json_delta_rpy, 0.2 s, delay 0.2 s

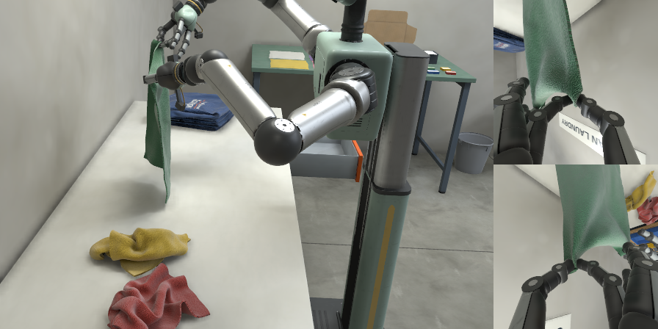R 630 -120 1300, 59 47 -66, -69 72 -11, 0, tips 0 -11 144, 23 78 145, 0 7 146, -23 82 144. L 623 86 1233, 67 -67 -33, 73 68 10, 0, tips 0 7 146, 23 -77 146, 0 -9 146, -23 -84 143. Base. Camera 338 1507 1625, 0 -91 -41, -100 -2 5

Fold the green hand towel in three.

{"right": {"position": {"x": 4.4, "y": 2.4, "z": -2.7}, "rotation": {"roll": 0.8, "pitch": 1.0, "yaw": -7.0}}, "left": {"position": {"x": 5.9, "y": 5.5, "z": 12.9}, "rotation": {"roll": 8.1, "pitch": -0.7, "yaw": 1.2}}}
